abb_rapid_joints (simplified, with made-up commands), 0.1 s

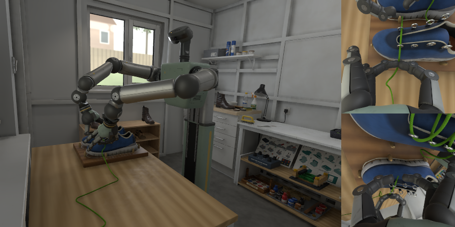R joints 102 8 -130 64 -60 53 -45, 563 -64 889, -38 22 -90, -91 -28 32, 16, tips 0 -18 129, 23 102 129, 0 16 131, -23 103 129. L joints 84 37 -96 90 -52 17 141, 570 47 878, -2 -58 -82, -100 8 -2, 0, tips 0 9 130, 23 -89 140, 0 -5 132, -23 -77 145. Torso joints 713. Base. Camera 876 1026 1216, -58 -80 -17, -82 58 5
T_ROB_R: MoveAbsJ [102.2,7.7,-129.6,63.9,-60.3,52.9,-45.3], v10, fine, tool0;
T_ROB_R: g_MoveTo 15.6;
T_ROB_R: Set_thumb [0.0,-17.5,128.9];
T_ROB_R: Set_index [23.0,102.3,129.3];
T_ROB_R: Set_middle [0.0,15.8,130.5];
T_ROB_R: Set_ring [-23.0,102.5,129.2];
T_ROB_L: MoveAbsJ [83.6,36.6,-96.3,89.6,-52.0,16.8,141.0], v10, fine, tool0;
T_ROB_L: g_MoveTo 0.0;
T_ROB_L: Set_thumb [0.0,9.0,129.6];
T_ROB_L: Set_index [23.0,-88.7,140.2];
T_ROB_L: Set_middle [0.0,-5.2,132.3];
T_ROB_L: Set_ring [-23.0,-77.3,145.1];
Set_torso [713.2];
Set_base [0.0,0.0,0.0];

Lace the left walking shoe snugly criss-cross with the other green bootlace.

T_ROB_R: MoveAbsJ [101.7,9.4,-126.7,66.4,-60.0,49.0,-41.9], v150, fine, tool0;
T_ROB_R: g_MoveTo 15.1;
T_ROB_R: Set_thumb [0.0,-17.4,128.9];
T_ROB_R: Set_index [23.0,102.4,129.2];
T_ROB_R: Set_middle [0.0,16.0,130.7];
T_ROB_R: Set_ring [-23.0,102.7,128.6];
T_ROB_L: Set_thumb [0.0,3.9,126.6];
T_ROB_L: Set_index [23.0,-89.2,139.8];
T_ROB_L: Set_middle [0.0,3.8,126.3];
T_ROB_L: Set_ring [-23.0,-78.2,145.2];
Set_base [0.1,0.0,0.0];
